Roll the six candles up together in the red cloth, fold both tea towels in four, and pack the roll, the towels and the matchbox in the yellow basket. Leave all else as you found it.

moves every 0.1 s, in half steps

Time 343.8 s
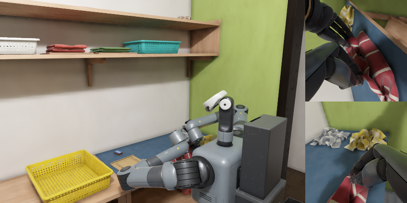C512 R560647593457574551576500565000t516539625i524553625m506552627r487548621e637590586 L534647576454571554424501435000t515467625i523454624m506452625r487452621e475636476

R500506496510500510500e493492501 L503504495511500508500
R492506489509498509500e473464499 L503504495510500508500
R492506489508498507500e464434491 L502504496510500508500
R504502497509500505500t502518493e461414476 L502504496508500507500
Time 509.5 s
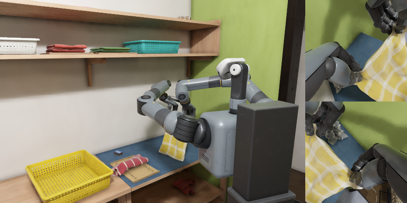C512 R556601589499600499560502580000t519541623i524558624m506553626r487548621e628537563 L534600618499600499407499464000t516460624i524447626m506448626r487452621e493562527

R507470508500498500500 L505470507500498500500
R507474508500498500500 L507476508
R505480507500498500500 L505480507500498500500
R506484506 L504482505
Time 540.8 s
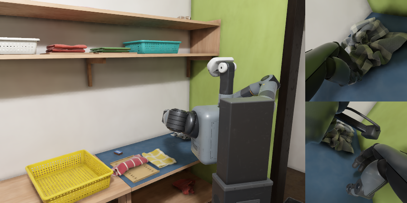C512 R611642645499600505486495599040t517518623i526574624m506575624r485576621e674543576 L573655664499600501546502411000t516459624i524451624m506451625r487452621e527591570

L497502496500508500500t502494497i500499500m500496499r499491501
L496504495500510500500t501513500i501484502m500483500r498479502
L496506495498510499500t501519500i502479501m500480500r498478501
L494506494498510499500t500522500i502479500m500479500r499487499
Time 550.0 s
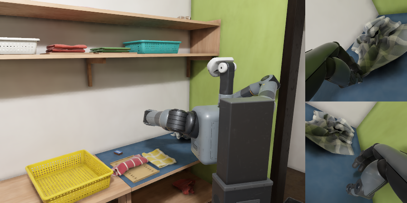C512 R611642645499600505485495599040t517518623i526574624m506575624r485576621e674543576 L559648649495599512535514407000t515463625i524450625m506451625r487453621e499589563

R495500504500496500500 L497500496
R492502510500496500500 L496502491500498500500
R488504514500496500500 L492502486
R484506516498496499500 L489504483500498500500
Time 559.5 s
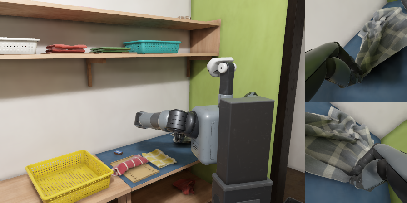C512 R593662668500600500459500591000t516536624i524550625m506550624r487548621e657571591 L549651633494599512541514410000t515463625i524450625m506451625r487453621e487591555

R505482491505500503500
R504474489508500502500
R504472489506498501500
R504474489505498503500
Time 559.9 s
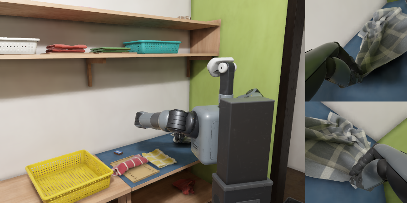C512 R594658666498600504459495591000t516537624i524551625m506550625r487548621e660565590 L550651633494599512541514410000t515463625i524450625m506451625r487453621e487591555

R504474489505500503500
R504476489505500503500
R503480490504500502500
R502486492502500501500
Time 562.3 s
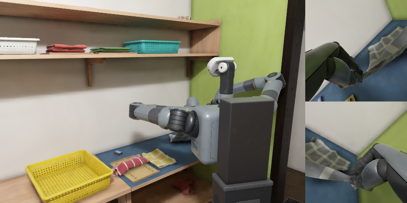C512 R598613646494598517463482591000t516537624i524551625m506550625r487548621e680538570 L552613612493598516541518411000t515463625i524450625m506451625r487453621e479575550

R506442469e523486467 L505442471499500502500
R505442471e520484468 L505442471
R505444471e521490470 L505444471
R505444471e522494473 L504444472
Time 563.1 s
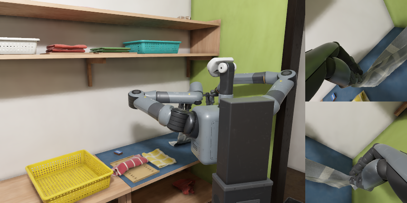C512 R600589633494598517463482591000t516537624i524551625m506550625r487548621e689535557 L554589599492598516541518410000t515463625i524450625m506451625r487453621e480556547

R508446473 L509446475e507438479
R509448475 L509446475e508442477
R509448475498500499500 L511448476e510446478
R511450476 L510450478e511448476
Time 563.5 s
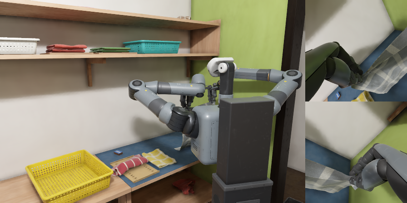C512 R602577627494598516462483591000t516537624i524551625m506550625r487548621e692535552 L557577594492598516541518410000t515463625i524450625m506451625r487453621e481543542

R510450478 L510450478e512456479
R510454478 L511452481498498499500e513460480
R511456481 L510456482e513462480
R510458482 L510460482e511468483
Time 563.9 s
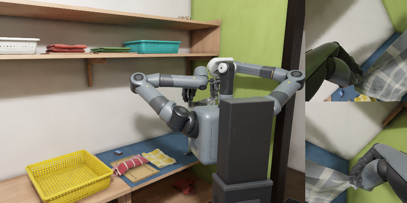C512 R605567622494599516462483591000t516537624i524551625m506550625r487548621e694535548 L559567589493599515541517410000t515463625i524450625m506451625r487453621e484534537

R509464484 L509464484e511470481
R508468486 L508468486e510470478
R508472489 L506472489e509478484
R507478492 L507478492
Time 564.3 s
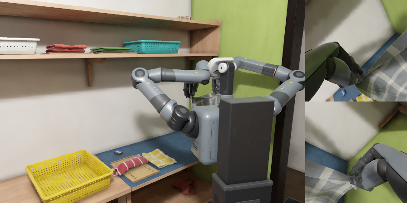C512 R607559619494599516462483591000t516537624i524551625m506550625r487548621e695535546 L561559586493599515541517410000t515463625i524450625m506451625r487453621e486528533

R503486495 L506486494
R502492496 L502492496
hold
L500498500
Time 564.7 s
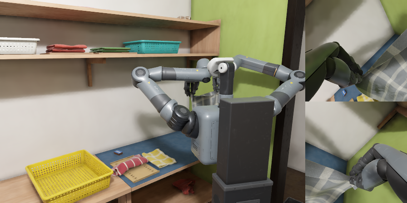C512 R607557618494599516462483591000t516537624i524551625m506550625r487548621e695535546 L562557585493599515541516410000t515463625i524450625m506451625r487453621e487527533

L500498500
hold
hold
hold
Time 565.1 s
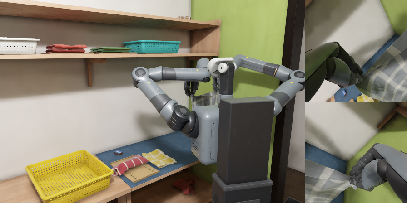C512 R607557618494599516462483591000t516537624i524551625m506550625r487548621e695535546 L562557585493599515541517410000t515463625i524450625m506451625r487453621e487527533

hold
hold
hold
hold
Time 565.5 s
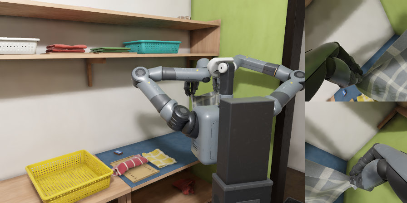C512 R607557618494599516462483591000t516537624i524551625m506550625r487548621e695535546 L562557585493599515541517410000t515463625i524450625m506451625r487453621e487527533

hold
hold
hold
hold
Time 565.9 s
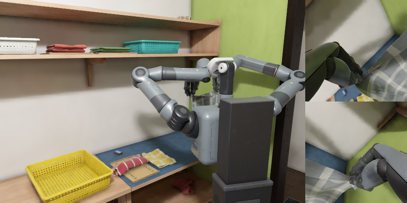C512 R607557618494599516462483591000t516537624i524551625m506550625r487548621e695535546 L562557585493599515541517410000t515463625i524450625m506451625r487453621e487527533

hold
hold
hold
hold
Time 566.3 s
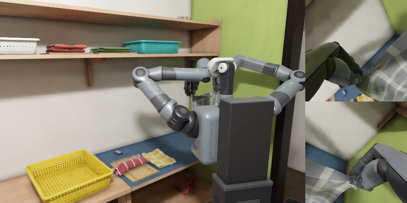C512 R607557618494599516462483591000t516537624i524551625m506550625r487548621e695535546 L562557585493599515541517410000t515463625i524450625m506451625r487453621e487527533

hold
hold
hold
hold
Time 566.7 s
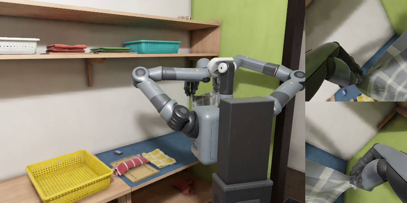C512 R607557618494599516462483591000t516537624i524551625m506550625r487548621e695535546 L562557585493599515541517410000t515463625i524450625m506451625r487453621e487527533

hold
hold
hold
hold
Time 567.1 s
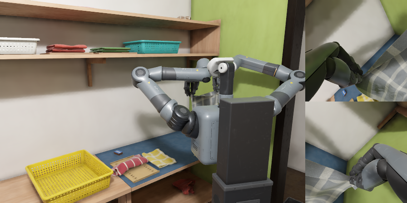C512 R607557618494599516462483591000t516537624i524551625m506550625r487548621e695535546 L562557585493599515541517410000t515463625i524450625m506451625r487453621e487527533

hold
hold
hold
hold
hold
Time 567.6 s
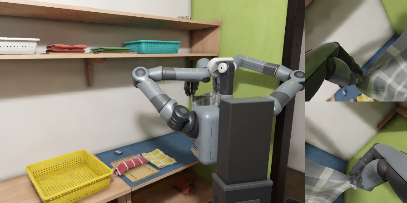C512 R607557618494599516462483591000t516537624i524551625m506550625r487548621e695535546 L562557585493599515541517410000t515463625i524450625m506451625r487453621e487527533

R500502500 L501504498
R500508500 L501508498
R501516498 L501516498
R501520498 L499522497
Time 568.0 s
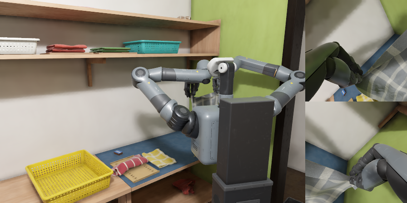C512 R607560618494599516462483591000t516537624i524551625m506550625r487548621e696536546 L562560585493599515541517410000t515463625i524450625m506451625r487453621e487527533

R500524500 L498526499
R499528502 L497526501
R497530505 L495528504
R493528508 L492528507
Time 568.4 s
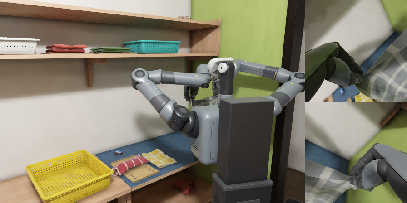C512 R607566619494599516462483591000t516537624i524551625m506550625r487548621e696537546 L561566585493599515541517410000t515463625i524450625m506451625r487453621e486529534

R489524512 L490524510
R486520517 L485520515
R484516521 L482518520
R482516524 L480516523
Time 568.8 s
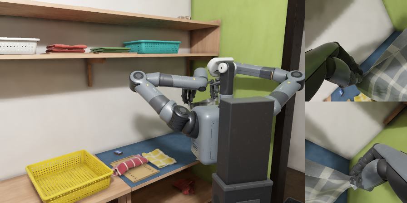C512 R604570623494599516462483591000t516537624i524551625m506550625r487548621e694536549 L558570589493599515541517410000t515463625i524450625m506451625r487453621e483532535

R481514526 L479512525
R478510527 L478512527
R476510530 L477512529e488510493
R476510530e475484521 L476510530e488508493
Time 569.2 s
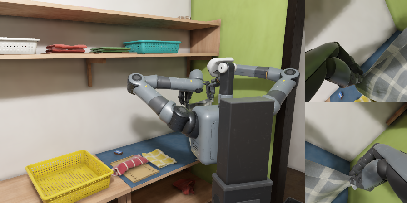C512 R599573629494599516462483591000t516537624i524551625m506550625r487548621e689533554 L553573596493599515541517410000t515463625i524450625m506451625r487453621e481535534

R476512530e473484520 L476512530
R476512530 L476514530
R476516530 L476516530
R476516530 L477516529
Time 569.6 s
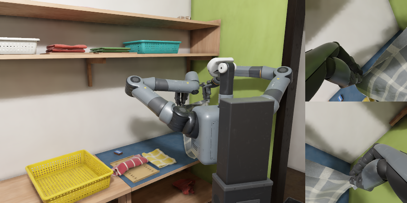C512 R594576636494599516462483591000t516537624i524551625m506550625r487548621e683530559 L548576602493599515541517410000t515463625i524450625m506451625r487453621e478538533

R477518529 L477520529
R478520527 L478520527
R480522528 L478524527
R479526530 L478526527
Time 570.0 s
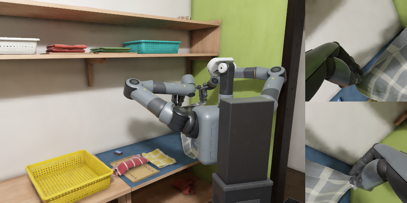C512 R589580642494599516462483591000t516537624i524551625m506550625r487548621e677530565 L543580608493599515541517410000t515463625i524450625m506451625r487453621e476542534

R477528529 L478528527
R478530527 L478530527
R478532527 L478532527500502500500
R480534528e471502523 L478534527e494512499
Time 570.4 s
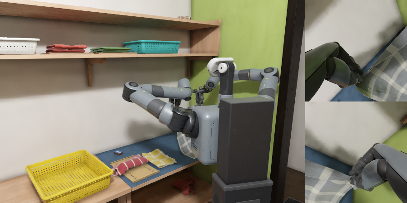C512 R584588649494599516462483591000t516537624i524551625m506550625r487548621e671531570 L538588615493599515541516410000t515463625i524450625m506451625r487453621e475546534

R480534528e470504522 L477534526
R478536527500500500500e471508523 L479536525
R478538527e470512525 L479538525498500499500
R480538528e471514523 L478540527
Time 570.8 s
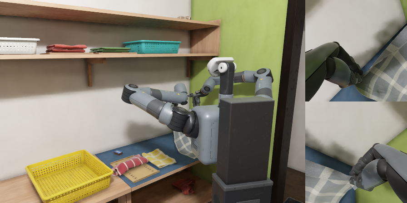C512 R580595654494599515462484591000t516537624i524551625m506550625r487548621e664533576 L534595620493599514541516410000t515463625i524450625m506451625r487453621e474549535

R480538528498500499500e471518523 L478538527
R480538528e469520524 L478538527
R478538527e470520522 L478538527
R480538528500500500500e470520522 L479540525498500499500
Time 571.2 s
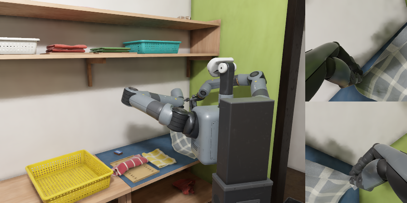C512 R575604660495599514462485591000t516537624i524551625m506550625r487548621e657537581 L529604626493599514541515410000t515463625i524450625m506451625r487453621e473553537

R480538528 L481538526
R481538526498500499500 L481538526498500499500
R482534524 L479536525
R482532524 L480532523498500499500
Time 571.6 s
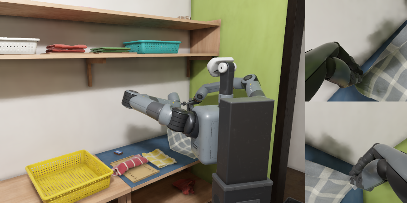C512 R570613667495599513462487592000t516537624i524551625m506550625r487548621e651543586 L524613633494599512541514410000t515463625i524450625m506451625r487453621e473557539

R483532523500500500500 L481530522
R484528521498500499500 L484528521498500499500
R485524519 L486526517
R488522518498500499500 L487524516498500499500
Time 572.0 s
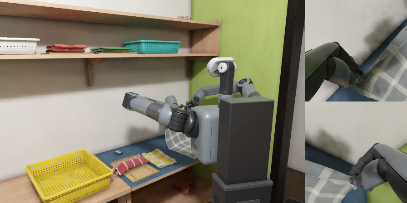C512 R567619671496599511462488592000t516537624i524551625m506550625r487548621e645549589 L521619637494599510541512410000t515463625i524450625m506451625r487453621e474560541

R490518515 L488518514
R492516510 L492514511
R496510507500500500500 L494510506498500499500
R497506505498500499500 L496506503
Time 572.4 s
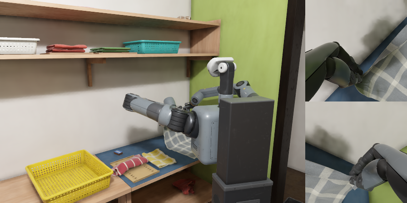C512 R565622673497599510462489592000t516537624i524551625m506550625r487548621e642553591 L519622639495599509541510410000t515463625i524450625m506451625r487453621e474562542

hold
hold
L500498500
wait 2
R500500500
hold
R502502496 L502502496
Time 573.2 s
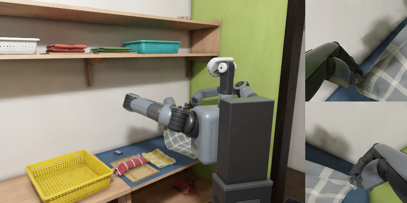C512 R565622674497599510462489592000t516537624i524551625m506550625r487548621e641553591 L519622640495599509541510409000t515463625i524450625m506451625r487453621e474562542

R505504496498498499500 L507506492498498499500
R511510492 L514510487e504496505
R517514489 L523514483498498499500
R519518486 L528516479
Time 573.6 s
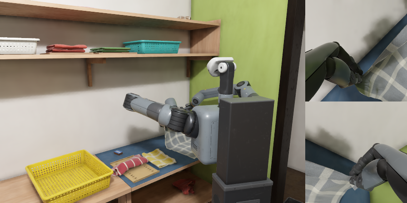C512 R567624672497600509461490592000t516537624i524551625m506550625r487548621e644553591 L521624638496600508542509410000t515463625i524450625m506451625r487453621e475561543

R521520482497498501500 L529520472498496499500
R525520479 L533520470
R528520479 L534520471500498500500
R528520479 L535520469500498500500
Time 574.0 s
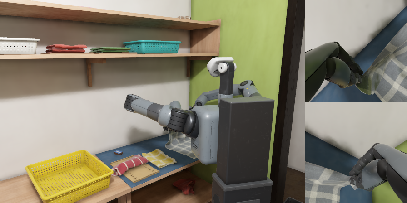C512 R572629668496600508460491591000t516537624i524551625m506550625r487548621e649552590 L529629631496600508544509411000t515463625i524450625m506451625r487453621e475563544

R526518478498498499500 L535518469498498499500
R526514478 L534514471498498499500e511504513
R526514478500498500500 L533512473500496500500e509498512
R527512476e520482488 L532512472
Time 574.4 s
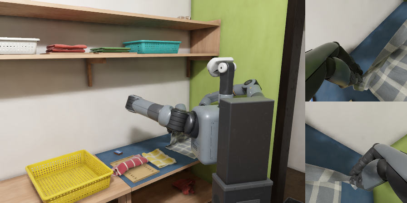C512 R577632664497600508459492591000t516537624i524551625m506550625r487548621e655550588 L535632626496600507546508412000t515463625i524450625m506451625r487453621e477565547

R527512476500498500500 L530512471499498502500
R527510476 L530512471500498500500
R527512476498498499500 L531512473500496500500
R526512478 L531512473
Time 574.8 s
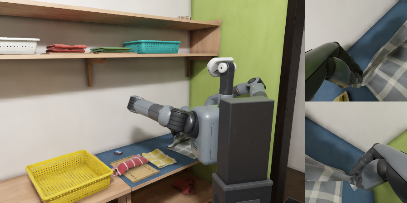C512 R584635658497600508458491590000t516537624i524551625m506550625r487548621e659547585 L543635619496600507548508413000t515463625i524450625m506451625r487453621e480566550

R526514478500498500500 L528512474500498500500
R525516475 L528516474500498500500
R525518475500498500500 L528518474500498500500
R525518475 L528518474500498500500
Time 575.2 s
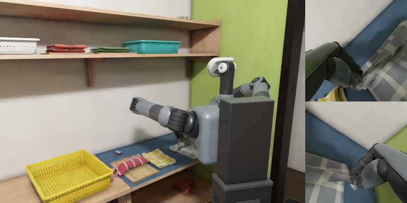C512 R590638653496600508457491590000t516537624i524551625m506550625r487548621e664546583 L549639613495600507550509414000t515463625i524450625m506451625r487453621e482569553

R524522477498498499500 L526520473e515506515
R525522479 L525522475
R523522479500498500500 L523520479500498500500
R520520481500498500500 L522520480
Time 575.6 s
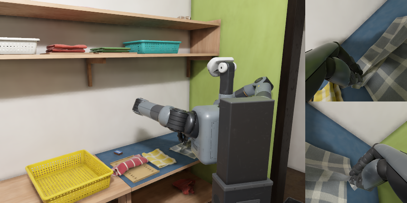C512 R595643648496600508456491589000t516537624i524551625m506550625r487548621e668547582 L555643608495600507551509414000t515463625i524450625m506451625r487453621e486572556

R518518485 L520518481
R515516485 L516516484500498500500
R512514486500498500500 L512514486
R509510491 L508510490
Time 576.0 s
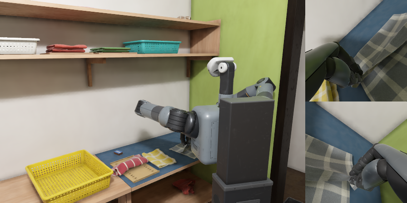C512 R598647644496600508455491589000t516537624i524551625m506550625r487548621e671547581 L559647604495600507552509415000t515463625i524450625m506451625r487453621e489575558

R506506494 L506506494500498500500
L504504497
hold
R502500501
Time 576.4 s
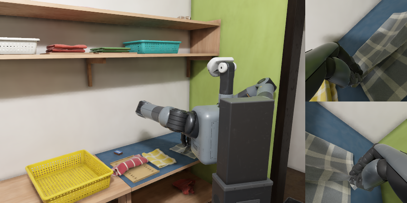C512 R599648644496600508454491589000t516537624i524551625m506550625r487548621e671548580 L559648603495600507552509415000t515463625i524450625m506451625r487453621e490576559

hold
R500500500
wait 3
R504502497500498500500 L502502496
R507506495 L506506494500498500500
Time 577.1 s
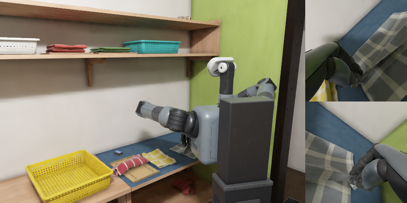C512 R600648643496600508454492588000t516537624i524551625m506550625r487548621e672548580 L560648603495600507552509415000t515463625i524450625m506451625r487453621e490576559

R511512492 L509510491
R512516491502498501500 L513514489500498500500
R516520488 L517518486502498501500
R519522486 L518522485502498501500
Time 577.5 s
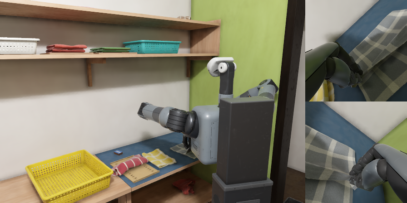C512 R602651642496600508453491588000t516537624i524551625m506550625r487548621e674550580 L562651601495600508554509416000t515463625i524450625m506451625r487453621e492579561

R519522486500498500500 L519522483500498500500e523514513
R518522487 L519522483499498502500
R518522487 L518520485
R516518488503498499500 L514518487500496500500
